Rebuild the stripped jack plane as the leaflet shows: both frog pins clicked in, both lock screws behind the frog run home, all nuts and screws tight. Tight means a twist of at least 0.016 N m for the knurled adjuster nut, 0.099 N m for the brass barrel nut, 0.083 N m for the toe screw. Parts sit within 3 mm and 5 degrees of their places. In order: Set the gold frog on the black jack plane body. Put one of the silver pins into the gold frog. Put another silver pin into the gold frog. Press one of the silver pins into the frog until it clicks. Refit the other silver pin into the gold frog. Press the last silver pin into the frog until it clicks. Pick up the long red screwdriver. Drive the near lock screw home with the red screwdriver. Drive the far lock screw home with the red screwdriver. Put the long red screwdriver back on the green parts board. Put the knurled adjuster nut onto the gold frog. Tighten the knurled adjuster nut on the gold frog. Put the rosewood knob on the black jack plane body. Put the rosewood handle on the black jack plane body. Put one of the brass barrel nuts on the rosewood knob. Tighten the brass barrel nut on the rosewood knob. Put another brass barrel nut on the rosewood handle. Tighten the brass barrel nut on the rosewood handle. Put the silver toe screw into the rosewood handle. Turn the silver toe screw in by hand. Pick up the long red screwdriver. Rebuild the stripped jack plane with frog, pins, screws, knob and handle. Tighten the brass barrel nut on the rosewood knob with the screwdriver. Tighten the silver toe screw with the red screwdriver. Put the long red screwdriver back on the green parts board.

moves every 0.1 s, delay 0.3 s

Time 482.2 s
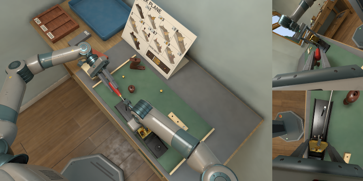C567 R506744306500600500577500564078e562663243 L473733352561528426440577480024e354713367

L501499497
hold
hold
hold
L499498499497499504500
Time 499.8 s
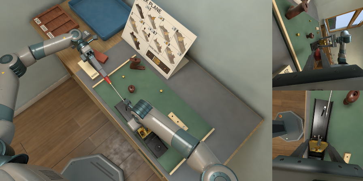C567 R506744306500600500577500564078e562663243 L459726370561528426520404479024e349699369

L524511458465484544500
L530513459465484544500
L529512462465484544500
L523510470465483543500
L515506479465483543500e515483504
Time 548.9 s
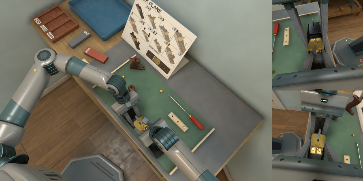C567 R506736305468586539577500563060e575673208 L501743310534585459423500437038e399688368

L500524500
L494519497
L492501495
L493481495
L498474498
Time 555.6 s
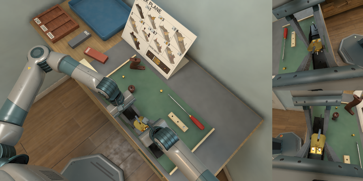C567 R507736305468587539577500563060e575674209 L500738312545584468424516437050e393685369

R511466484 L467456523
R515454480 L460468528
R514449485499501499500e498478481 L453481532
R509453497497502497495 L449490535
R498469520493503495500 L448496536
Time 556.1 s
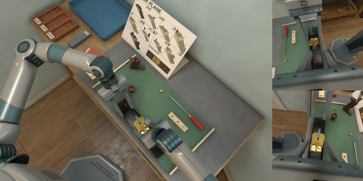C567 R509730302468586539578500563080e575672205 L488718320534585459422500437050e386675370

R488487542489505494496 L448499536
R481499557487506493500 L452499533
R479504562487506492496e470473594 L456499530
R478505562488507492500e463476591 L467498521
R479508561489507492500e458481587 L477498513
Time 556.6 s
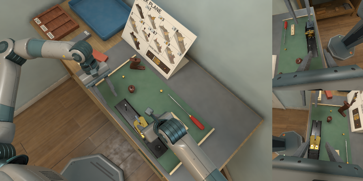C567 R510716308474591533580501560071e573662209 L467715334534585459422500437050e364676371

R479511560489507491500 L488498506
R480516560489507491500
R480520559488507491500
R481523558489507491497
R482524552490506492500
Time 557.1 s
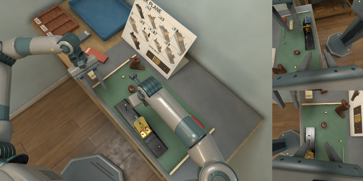C567 R502719334487598517585503552067e558652246 L456715342534585459422500437050e351677370

R485524543492505493500
R490522529495504495500 L500499498
R496519515
R500513505
hold
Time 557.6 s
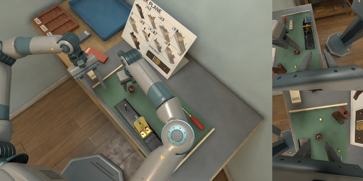C567 R494729356498600501590501544064e534655276 L456715342533585459422500437050e351677370

hold
hold
hold
hold
hold
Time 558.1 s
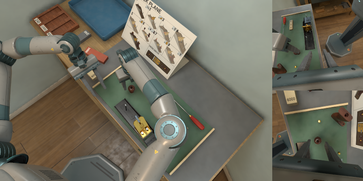C567 R493733359500600500590500543064e529658281 L456715342533585459422500437050e351677370

R502498498 L501499498
hold
L501499498
hold
hold
hold
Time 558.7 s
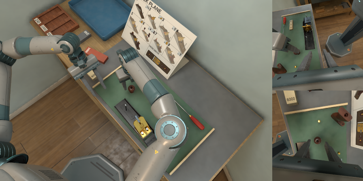C567 R494733359500600500590500543064e529658281 L456715342533585459422500437050e351677370

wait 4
R500515498
R500531498
R500543498
R500542499
R500528499
R500514498
R500504498500500500500
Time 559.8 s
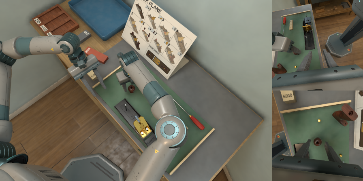C567 R494741358500600500590500543064e530663282 L456715342533585459422500437050e351677370

hold
hold
hold
R500499499500500500460
R500498499500500500460
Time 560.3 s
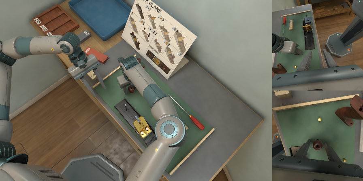C567 R494748358500600500590500543064e530667282 L456715342533585459422500437050e351677370

R500498498500500500460
R500499498500500500490
R500499498500500500490
R500499499500500500490
hold
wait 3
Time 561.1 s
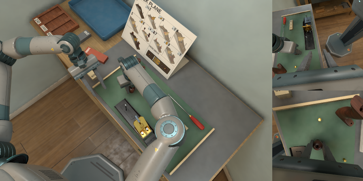C567 R494748358500600500590500543038e530667282 L456715342533585459422500437050e351677370

hold
R501487498
R502475495
R507460484e509475487
R511452471e518467476
R517449459
R520451451500500501500
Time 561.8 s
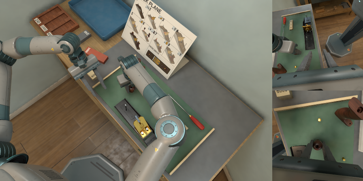C567 R494745358500600500590500543038e530665282 L456715342533585459422500437050e351677370

R523455447
R524459444
R525465441
R526472438
R527481435
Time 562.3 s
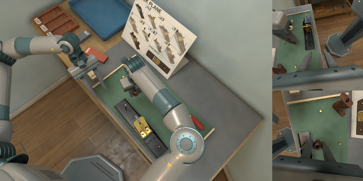C567 R500726343500600501590499543038e541651268 L456715342533585459422500437050e351677370

R528489433
R529496432e531500440
R529500432e529503438
R528506433e527508437
R528512434e525514438
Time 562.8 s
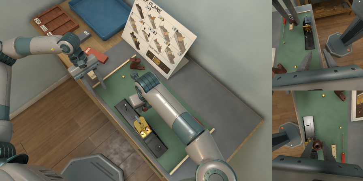C567 R511715318500600501590500543038e556645245 L456715342533585459422500437050e351677370

R527519436e523520439
R526525438e520523440
R523528444
R520527451
R514521464
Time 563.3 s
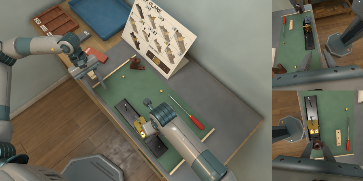C567 R523718291500600501590500543038e567648218 L456715342533585459422500437050e351677370

R509515475
R504508487
hold
R500500498
hold
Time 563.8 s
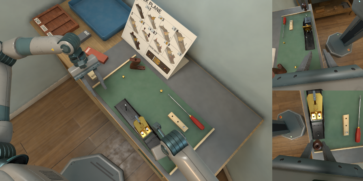C567 R531729273499600500590500543038e572658198 L456715342533585459422500437050e351677370

hold
R499499499
hold
R498499499
hold
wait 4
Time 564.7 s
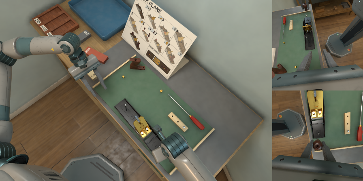C567 R531730271500600500590500543038e573658197 L456715342533585459422500437050e351677370

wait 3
R498500503
R496500506
R494500511
R492501515
R491501517
R491501517501500499500
R492502513
R494504509
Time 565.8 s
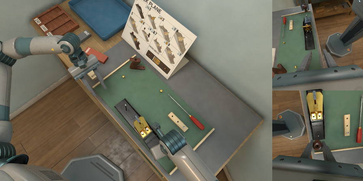C567 R530730275500600500590500543038e572658201 L456715342533585459422500437050e351677370

R497504504
R499503501
hold
hold
hold
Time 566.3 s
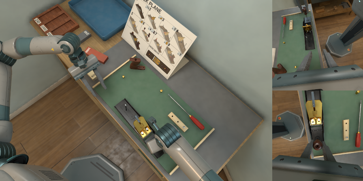C567 R527731280501600500590499543038e572657208 L456715342533585459422500437050e351677370

hold
R499501499
R500503499
R500505499
R500505499
R499505499e500500502
R499504499
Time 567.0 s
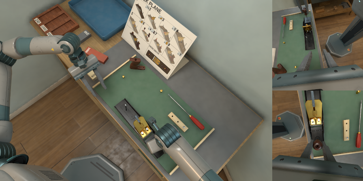C567 R527732280500600500590499543038e572658208 L456715342533585459422500437050e351677370

hold
hold
hold
R500505499
R500512499
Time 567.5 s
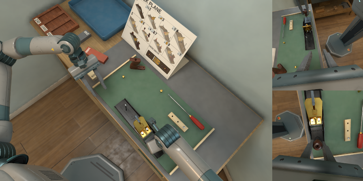C567 R527735280500600500590499543038e572658208 L456715342533585459422500437050e351677370

R500522499
R499527499
R499524499
R499517499
R499509499
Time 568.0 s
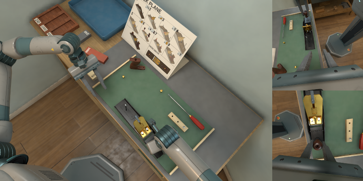C567 R528740280501600500590499543038e572660208 L456715342533585459422500437050e351677370

R499505499
hold
hold
R499499499
hold
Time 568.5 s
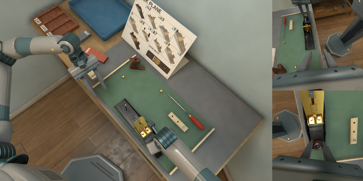C567 R527745280501600501590499543038e573664209 L456715342533585459422500437050e351677370

hold
hold
R500499499500500500526
hold
hold
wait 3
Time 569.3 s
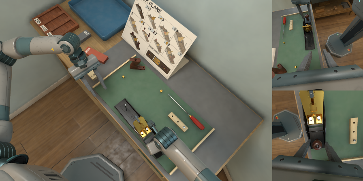C567 R528745280500600500590500543064e573664209 L456715342533585459422500437050e351677370

R499489499 L506500508501496502500
R499476499 L514500518502492505500
R499457500 L526501531504487509500
R500444500 L534501541506483512500
R500439499e493470495 L539501548507480514500
R499442499e492470496 L540501551508479515500
R499455499 L541501552508478515500
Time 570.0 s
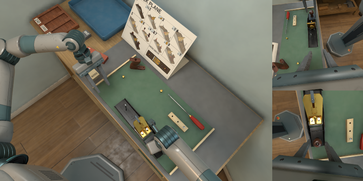C567 R527737280500600501590499543064e573661208 L462715349531588464429497430050e356676370

R499469499 L541501552509478514500
R499483499 L541501552509478514500e568477487
L540501552509478514500e571479482
L538500551510478513500e575484479
L537500549510479512500e579489473
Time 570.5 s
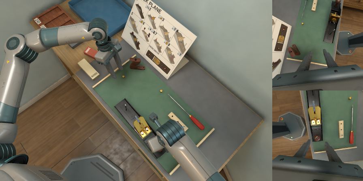C567 R528717280501600501590499543064e570651206 L479716370520596480454491412050e380667370

L533501543509481511500e577495469
L528503538508483510500
L521505529507486507500
L512509518
L505510509504496502500
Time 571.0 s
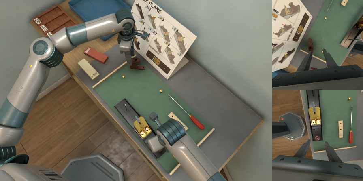C567 R528716280500600500590499543064e570650206 L495717390505600494483495402050e410661361

hold
hold
hold
hold
hold
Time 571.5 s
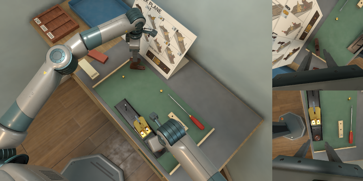C567 R528716280500600500590499543064e570650206 L499720397500600500493500400050e426663353

hold
L496499500
R498499501
L496499500
hold
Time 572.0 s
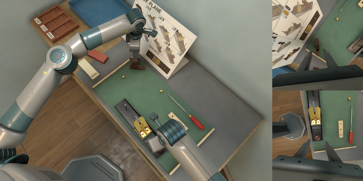C567 R528716280500600501590499543064e570650206 L500720397500600500493500400050e426663353

hold
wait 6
L499515498500501500500
L500531498500502500500
L500543498
L499542499
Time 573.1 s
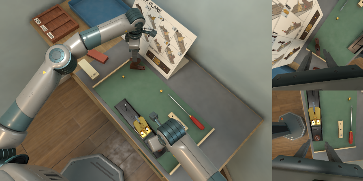C567 R528716280500600501590499543064e570650206 L499720397500600500493500400050e425663354

L498528499
L498514499
hold
hold
R499499499 L498499499499500499460
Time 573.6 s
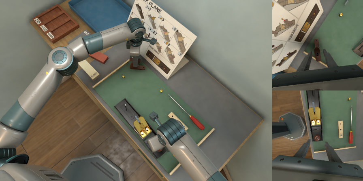C567 R528716280500600500590500543064e570650206 L500735397500600500491500400050e424670356

L498499499499500499460
L498499500500500500460
L498499499500500500490
L498499499500500500490
L498499499500500500490
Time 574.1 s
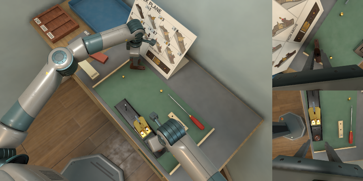C567 R528716280500600501590499543064e570650206 L500735397500600499491500400023e424671356

hold
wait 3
L498488498
L498477495500501500500
L496465481500507500500
L494460465500513500500
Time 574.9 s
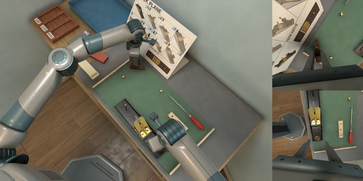C567 R528716280500600501590499543064e570650206 L500735397500600500491500400024e424671356

L492461449500519500500
L492465441500522500500
L492470436499523500500
L492472435499524500500
L491472435499524500500
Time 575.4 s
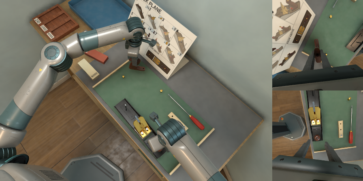C567 R528716280500600500590500543064e570650206 L499723388500600501479501402024e418663358

L491472434499524500500
L491473434499524500500
L492475434499524501500
L492482438499522501500e504486493
L493489444499519501500
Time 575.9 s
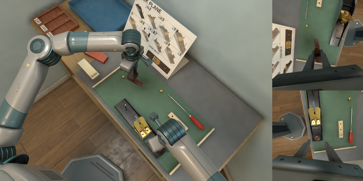C567 R528716280500600500590500543064e570650206 L496712361501600501448501415024e411655359

L494498458499514500500
L496504473499509500500
L497505487
L498503495499502500500
hold
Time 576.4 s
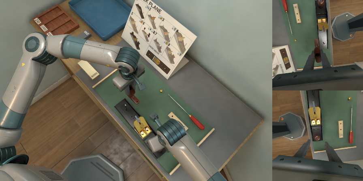C567 R528716280500600501590500543064e570650206 L493705337500600501425501434024e411649357

hold
hold
hold
hold
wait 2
L496499497
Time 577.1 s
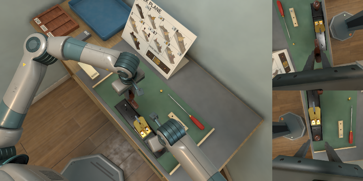C567 R528716280500600501590499543064e570650206 L493707334500600500422500437024e411650357

L492500493
L487501489
L483502487
L484503488
L487504490499501500500
L492503494
L496503497
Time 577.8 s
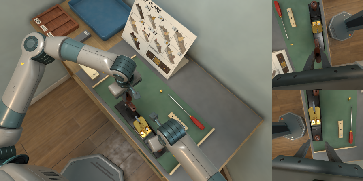C567 R528716280500600501590499543064e570650206 L489708331500600500422501437024e409650358

hold
hold
hold
hold
L498500499
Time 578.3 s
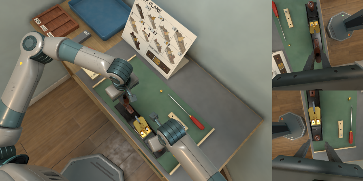C567 R528716280500600500590499543064e570650206 L487709329500600499422500438024e408651359

L498502499
L498503499
L499504500
L499504500
L498505500
hold
L498502500
